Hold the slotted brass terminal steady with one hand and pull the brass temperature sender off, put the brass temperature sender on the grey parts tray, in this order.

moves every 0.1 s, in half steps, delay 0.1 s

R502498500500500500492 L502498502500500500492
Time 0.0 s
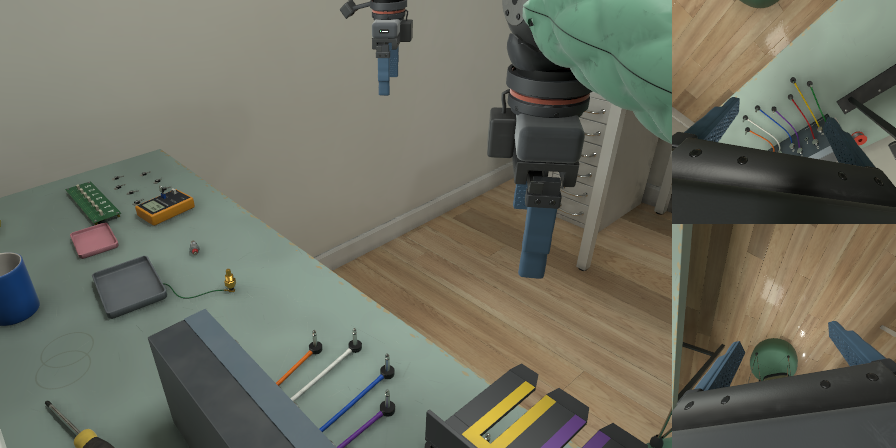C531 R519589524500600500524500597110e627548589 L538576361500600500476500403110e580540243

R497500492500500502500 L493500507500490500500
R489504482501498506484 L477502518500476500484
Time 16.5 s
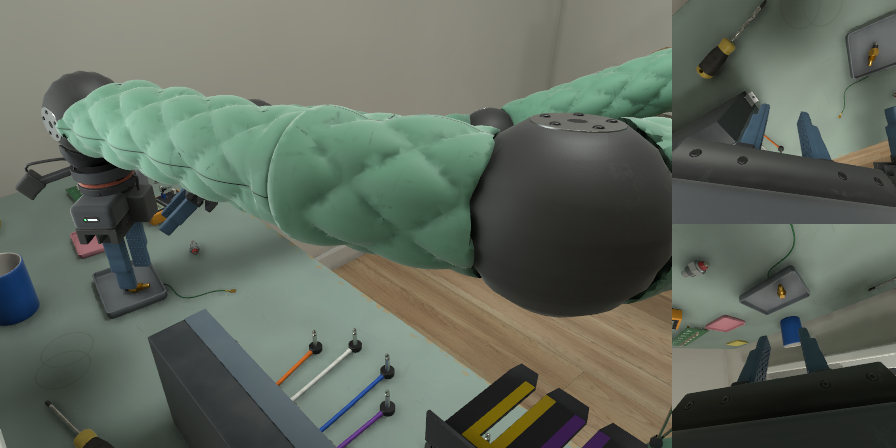C531 R420616443426566486518500402038e570610506 L426606394500600500508500600038e529542318

hold
hold
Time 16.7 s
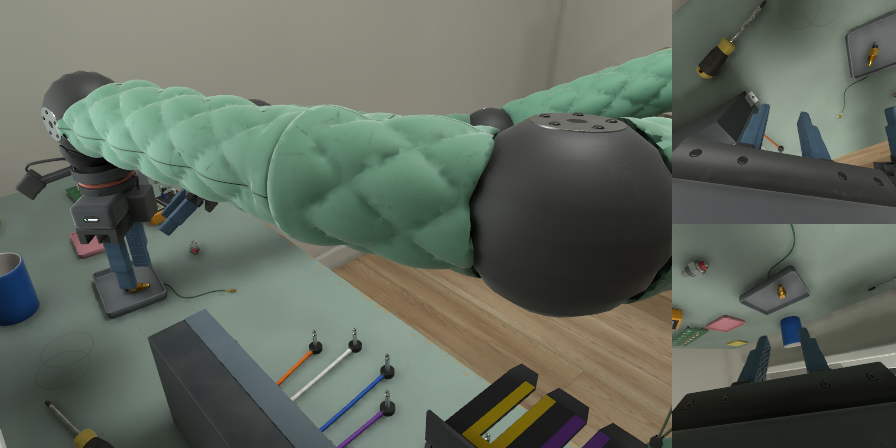C531 R420616443426566486518500402038e570610506 L426606394500600500508500600038e529542318

hold
hold
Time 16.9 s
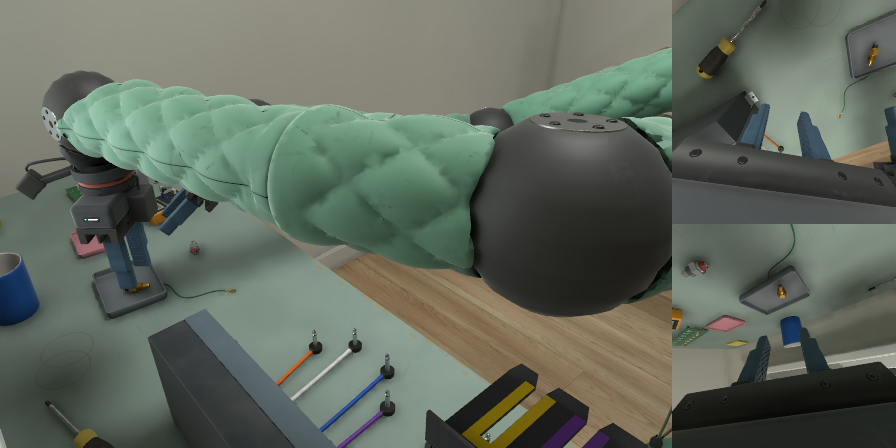C531 R420616443426566486518500402038e570610506 L426606394500600500508500600038e529542318

hold
hold
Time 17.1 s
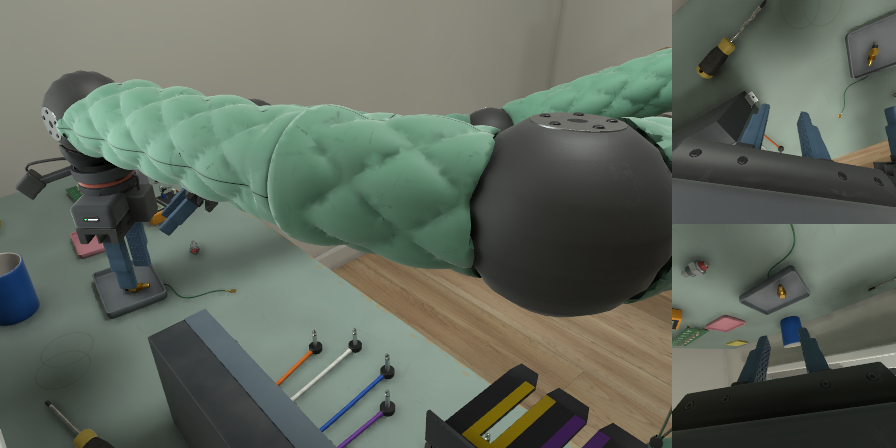C531 R420616443426566486518500402038e570610506 L426606394500600500508500600038e529542318

done
